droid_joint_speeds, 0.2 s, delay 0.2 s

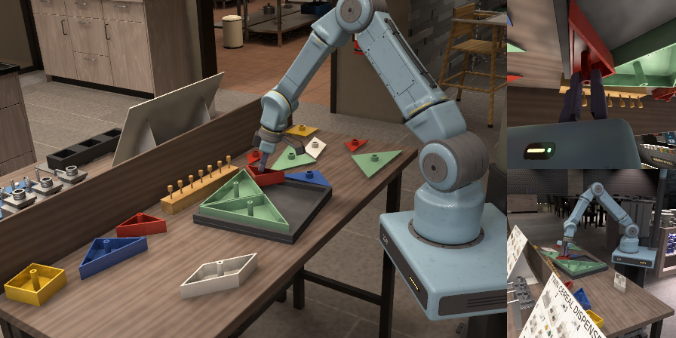R joints 64 40 21 109 -14 23 -36, 434 -380 876, 28 -5 -96, 20 98 0, 12. Torso joints 505. Base. Camera 615 1082 1530, -10 -91 -41, -99 13 -4

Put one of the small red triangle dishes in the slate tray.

[-0.02, 0.05, -0.02, -0.04, -0.01, -0.02, 0.01, 1.00, 0.000, 0.000, 0.000, 0.00]
